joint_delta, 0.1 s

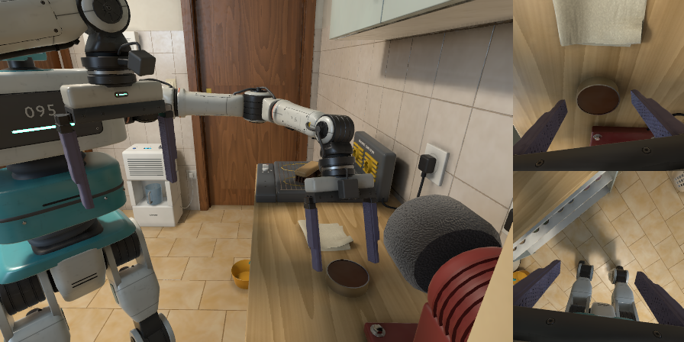R joints 107 0 -78 86 -73 102 -90, 366 72 213, 0 0 -100, 0 -100 0, 128. L joints 83 57 -85 74 -85 65 -16, 616 362 41, 34 -23 -91, 52 86 -3, 110. Torso joints 362. Camera 820 -72 408, -67 64 -37, 69 72 -1

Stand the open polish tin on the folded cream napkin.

L498497498498496496502500
